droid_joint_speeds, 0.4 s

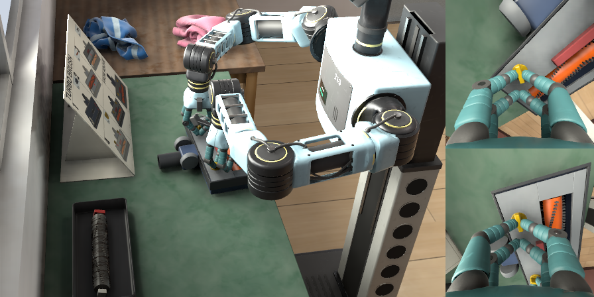R joints 58 50 -61 118 -105 102 69, 412 -182 865, -1 1 -100, -99 14 1, 2, tips 19 -10 128, 19 8 129, -19 5 129, -19 -5 128. L joints 88 16 -94 105 -93 86 -41, 378 -20 866, 0 0 -100, -64 -77 0, 3, tips 19 10 130, 19 -10 130, -19 -6 129, -19 6 129. Torso joints 632. Base. Camera 629 1159 1905, -16 -76 -63, -98 18 4

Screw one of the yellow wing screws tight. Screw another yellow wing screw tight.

[-0.12, -0.02, 0.16, -0.08, -0.09, 0.05, 1.81, 1.00, 0.000, 0.000, 0.000, 0.000, 0.000, 0.000, 0.000, 0.000, 0.000, 0.000, 0.000, 0.000, 0.02, 0.02, -0.01, -0.09, 0.03, -0.01, -2.05, 1.00, -0.002, -0.008, -0.004, 0.000, 0.011, -0.007, 0.000, 0.011, -0.008, 0.000, -0.011, -0.008, 0.000, 0.000, 0.000, 0.000]
